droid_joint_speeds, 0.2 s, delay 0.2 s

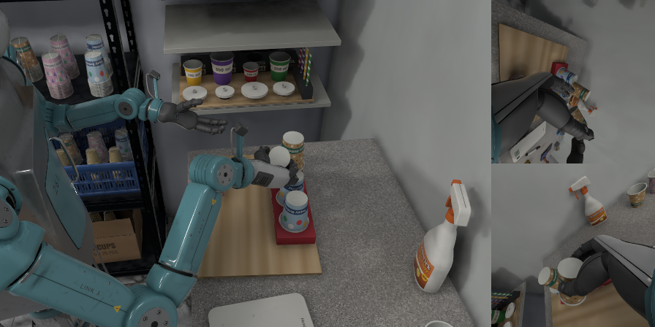R joints 39 17 -35 107 14 -70 125, 586 -51 1160, 51 80 -32, 69 -60 -41, 49, tips 15 14 124, 21 76 126, 4 78 126. L joints 1 33 -12 124 44 -29 148, 489 166 1160, 60 -67 43, -58 0 81, 88, tips 15 5 125, 21 -98 126, 4 -98 126. Torso joints 437. Base. Camera 263 -728 1812, 25 70 -67, 94 -33 1

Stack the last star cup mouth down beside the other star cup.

[0.38, -0.12, -0.26, -0.44, -0.14, -0.10, -0.39, 0.65, 0.000, 0.000, 0.000, 0.000, 0.000, 0.000, 0.000, 0.000, 0.000, 0.00, 0.00, 0.00, 0.00, 0.00, 0.00, 0.00, 0.08, 0.000, 0.000, 0.000, 0.000, 0.000, 0.000, 0.000, 0.000, 0.000, 0.000, 0.000, 0.000, 0.00]
